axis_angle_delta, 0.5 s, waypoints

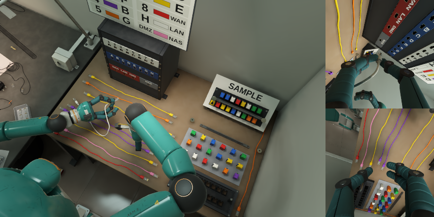R 441 -186 168, 0 -1 -100, 90 43 0, 31, tips 0 -25 145, 12 23 146, -12 23 147. L 537 7 140, 82 -56 -11, 38 39 84, 12, tips 0 7 145, 12 -11 143, -12 -33 147. Base. Camera 158 -394 1171, 40 17 -90, 46 -89 3

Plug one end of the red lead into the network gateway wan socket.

right position: -8.4 -7.7 -7.0; rotation: 0.00 0.01 -1.00 20.0; gripper: 3.1; thumb: 0.0 0.0 0.0; index: 0.0 0.0 0.0; middle: 0.0 0.0 0.0
left position: 9.3 3.7 -1.5; rotation: 0.09 0.41 0.91 18.3; gripper: 0.0; thumb: 0.0 -1.8 -0.9; index: 0.0 2.2 -1.2; middle: 0.0 0.0 0.0
base: 0.0 0.0 0.0
